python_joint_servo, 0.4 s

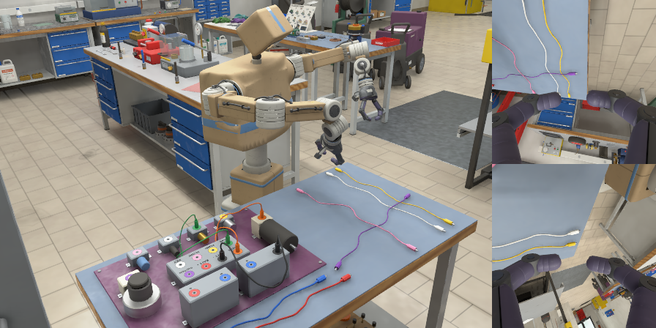R joints 98 21 -99 84 -60 39 -3, 372 -50 163, -33 53 -78, -89 11 45, 26, tips 0 -22 130, 0 21 131. L joints 102 57 -83 121 -71 -1 47, 437 239 224, 41 -35 -84, 38 90 -19, 26, tips 0 22 130, 0 -21 130. Torso joints 494. Base. Camera 1020 -1477 906, -53 73 -44, 82 57 -4
right.servo_j([1.711, 0.371, -1.727, 1.463, -1.044, 0.672, -0.059])
right.gripper.move(0.026)
right.move_thumb(0.000, -0.022, 0.130)
right.move_index(0.000, 0.021, 0.131)
left.servo_j([1.789, 1.003, -1.449, 2.120, -1.236, -0.009, 0.819])
left.gripper.move(0.026)
left.move_thumb(0.000, 0.022, 0.130)
left.move_index(0.000, -0.021, 0.130)
torso.move(0.494)
base.move(0.000, 0.000, 0.000)

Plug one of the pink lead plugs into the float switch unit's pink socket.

right.servo_j([1.735, 0.287, -1.901, 1.500, -0.991, 0.707, -0.547])
right.move_index(0.000, 0.021, 0.130)
left.servo_j([1.784, 1.176, -1.440, 2.251, -1.201, 0.018, 1.408])
